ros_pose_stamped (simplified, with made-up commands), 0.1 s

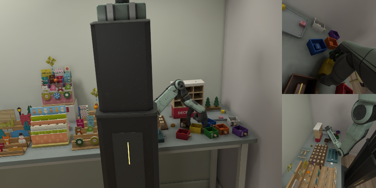R 302 -380 40, -8 4 -100, -40 -92 -1, 49, tips 19 11 149, 19 103 150, 8 54 78, -13 52 69. Base. Camera -1219 -98 781, 94 3 -33, 1 -100 -5
pose: {position: {x: 0.3020, y: -0.3802, z: 0.0397}, orientation: {x: -0.978, y: 0.201, z: 0.043, w: 0.014}}
gripper: {position: 0.0486}
thumb: {thumb_x: 0.0192, thumb_y: 0.0107, thumb_z: 0.1489}
index: {index_x: 0.0193, index_y: 0.1029, index_z: 0.1502}
middle: {middle_x: 0.0081, middle_y: 0.0540, middle_z: 0.0776}
ring: {ring_x: -0.0134, ring_y: 0.0517, ring_z: 0.0689}
base: {forward: 0.0000, left: 0.0000, turn_left: 0.000}

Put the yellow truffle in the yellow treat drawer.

pose: {position: {x: 0.3020, y: -0.3803, z: 0.0400}, orientation: {x: -0.978, y: 0.201, z: 0.043, w: 0.014}}
gripper: {position: 0.0522}
thumb: {thumb_x: 0.0194, thumb_y: 0.0080, thumb_z: 0.1489}
index: {index_x: 0.0193, index_y: 0.1042, index_z: 0.1501}
middle: {middle_x: 0.0082, middle_y: 0.0540, middle_z: 0.0846}
ring: {ring_x: -0.0133, ring_y: 0.0507, ring_z: 0.0749}
base: {forward: 0.0001, left: 0.0000, turn_left: 0.000}
